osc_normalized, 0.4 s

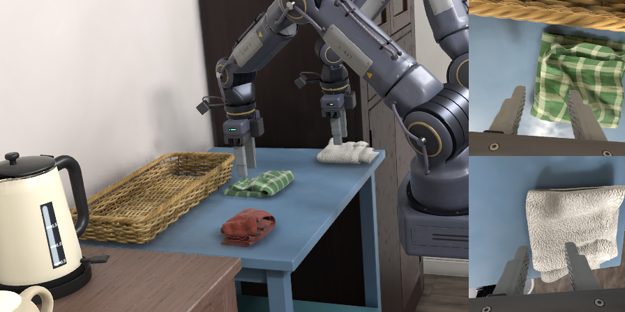R 389 -259 852, 0 -15 -99, 2 -99 15, 39. L 531 8 848, 1 -5 -100, 2 -100 5, 45. Base. Camera -159 1558 1337, 41 -88 -26, -91 -39 -10

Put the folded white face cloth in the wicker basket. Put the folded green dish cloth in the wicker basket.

[-0.001, 0.008, -0.086, 0.000, 0.001, 0.005, 0.24, 0.007, -0.002, -0.085, -0.013, 0.005, 0.014, 0.18, 0.000, 0.000, 0.000]
